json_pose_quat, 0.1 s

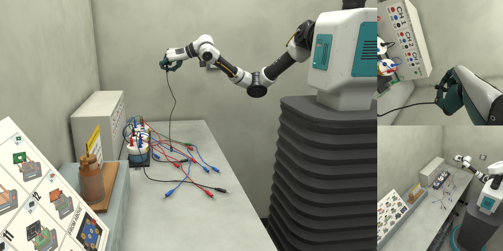R 554 -473 338, 43 -55 -72, 90 31 30, 0, tips 17 37 105, 18 58 108, 7 46 62, -10 44 56, -23 42 51. Base. Camera 599 842 512, -11 -94 -33, -99 12 0
{"arm": {"position": [0.554, -0.473, 0.338], "rotation": [0.367, 0.582, 0.720, -0.088], "gripper": 0.000, "thumb": [0.017, 0.037, 0.105], "index": [0.018, 0.058, 0.108], "middle": [0.007, 0.046, 0.062], "ring": [-0.010, 0.044, 0.056], "little": [-0.023, 0.042, 0.051]}, "base": [0.000, 0.000, 0.000]}

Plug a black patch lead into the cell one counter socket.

{"arm": {"position": [0.551, -0.497, 0.394], "rotation": [0.418, 0.536, 0.720, -0.141], "thumb": [0.019, 0.048, 0.099], "index": [0.020, 0.047, 0.102], "middle": [0.007, 0.045, 0.062], "ring": [-0.010, 0.043, 0.055], "little": [-0.022, 0.042, 0.051]}}
